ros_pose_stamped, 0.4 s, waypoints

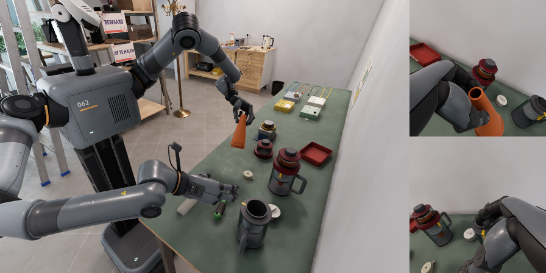R 601 87 237, -7 80 -59, 100 7 -3, 84, tips 17 -4 124, 28 97 125, 6 97 125, -13 40 66. L 485 415 276, 40 -73 -56, -82 -56 15, 27, tips 16 -24 123, 25 -67 125, 6 -68 125, -14 -42 57. Camera 821 -255 686, -53 64 -56, 77 64 0
right_pose: {position: {x: 0.6010, y: 0.0872, z: 0.2369}, orientation: {x: -0.615, y: -0.645, z: -0.298, w: 0.341}}
right_gripper: {position: 0.0842}
right_thumb: {thumb_x: 0.0168, thumb_y: -0.0038, thumb_z: 0.1236}
right_index: {index_x: 0.0281, index_y: 0.0967, index_z: 0.1249}
right_middle: {middle_x: 0.0056, middle_y: 0.0971, middle_z: 0.1246}
right_ring: {ring_x: -0.0131, ring_y: 0.0400, ring_z: 0.0664}
left_pose: {position: {x: 0.4852, y: 0.4153, z: 0.2758}, orientation: {x: 0.797, y: -0.381, z: 0.380, w: 0.274}}
left_gripper: {position: 0.0266}
left_thumb: {thumb_x: 0.0164, thumb_y: -0.0243, thumb_z: 0.1233}
left_index: {index_x: 0.0254, index_y: -0.0671, index_z: 0.1246}
left_middle: {middle_x: 0.0056, middle_y: -0.0677, middle_z: 0.1245}
left_ring: {ring_x: -0.0135, ring_y: -0.0424, ring_z: 0.0569}

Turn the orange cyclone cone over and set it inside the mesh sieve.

right_pose: {position: {x: 0.5560, y: 0.0751, z: 0.2416}, orientation: {x: -0.584, y: -0.564, z: -0.398, w: 0.427}}
right_gripper: {position: 0.0844}
right_thumb: {thumb_x: 0.0169, thumb_y: -0.0035, thumb_z: 0.1236}
right_index: {index_x: 0.0282, index_y: 0.0961, index_z: 0.1249}
right_middle: {middle_x: 0.0056, middle_y: 0.0976, middle_z: 0.1246}
right_ring: {ring_x: -0.0133, ring_y: 0.0406, ring_z: 0.0659}
left_pose: {position: {x: 0.5214, y: 0.3315, z: 0.3028}, orientation: {x: 0.717, y: -0.418, z: 0.412, w: 0.376}}
left_gripper: {position: 0.0119}
left_thumb: {thumb_x: 0.0213, thumb_y: -0.0513, thumb_z: 0.1143}
left_index: {index_x: 0.0243, index_y: -0.0530, index_z: 0.1206}
left_middle: {middle_x: 0.0056, middle_y: -0.0537, middle_z: 0.1186}
left_ring: {ring_x: -0.0133, ring_y: -0.0416, ring_z: 0.0573}
